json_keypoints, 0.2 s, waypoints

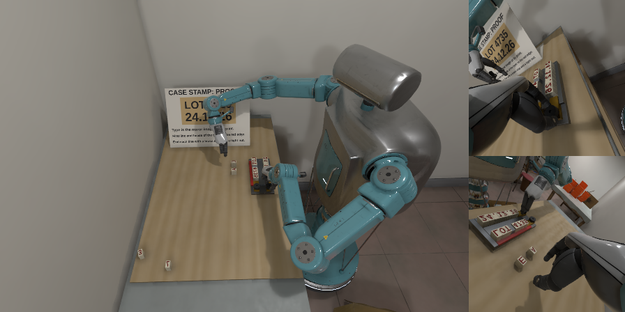R 547 -181 107, -7 -4 -100, -15 99 -3, 22, tips 15 21 124, 15 73 125, 6 43 74. L 354 -14 52, 0 1 -100, -40 92 1, 11, tips 15 -28 124, 15 -65 125, 6 -44 69. Base. Camera 513 650 925, -1 -70 -72, -100 3 -1
{"right": {"points": [556.0, -176.1, 226.2, 550.6, -201.7, 107.2, 544.2, -159.9, 106.0], "thumb": [15.0, 20.9, 124.4], "index": [15.4, 73.0, 125.4], "middle": [6.3, 43.3, 73.9]}, "left": {"points": [354.3, -15.4, 171.5, 348.0, 0.4, 51.7, 360.6, -28.1, 51.4], "thumb": [14.7, -28.2, 124.0], "index": [15.5, -64.8, 125.4], "middle": [6.2, -43.9, 68.9]}, "base": [0.0, 0.0, 0.000]}

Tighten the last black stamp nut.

{"right": {"points": [556.0, -176.5, 226.3, 550.5, -202.2, 107.3, 544.1, -160.4, 106.1], "thumb": [15.1, 20.9, 124.5], "index": [15.8, 72.7, 125.4], "middle": [6.2, 43.4, 74.1]}, "left": {"points": [354.2, -14.6, 171.6, 353.9, -3.6, 51.7, 352.9, -23.5, 51.5], "thumb": [16.8, -46.1, 119.0], "index": [18.1, -47.1, 119.4], "middle": [6.2, -43.9, 66.9]}, "base": [-0.1, -0.1, 0.000]}
